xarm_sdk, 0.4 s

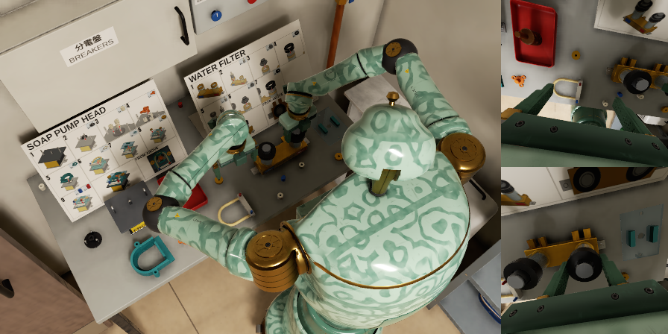R 476 -98 94, 0 0 -100, 10 -99 0, 56. L 436 138 160, 0 0 -100, 0 -100 0, 110. Base. Camera -229 424 1502, 42 -21 -88, -49 -87 -2
right.set_servo_cartesian([476.0, -98.0, 93.8, -179.8, 0.2, 5.9])
right.set_gripper_position(434)
left.set_servo_cartesian([436.1, 137.7, 160.0, -179.7, 0.1, 0.0])
left.set_gripper_position(849)
base.move(0.0, 0.0, 0.0)

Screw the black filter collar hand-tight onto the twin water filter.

right.set_servo_cartesian([477.0, -98.8, 94.2, -180.3, 0.5, -44.3])
right.set_gripper_position(356)
left.set_servo_cartesian([436.3, 137.4, 159.9, -179.7, 0.1, 0.0])
base.move(-0.1, -0.1, 0.0)
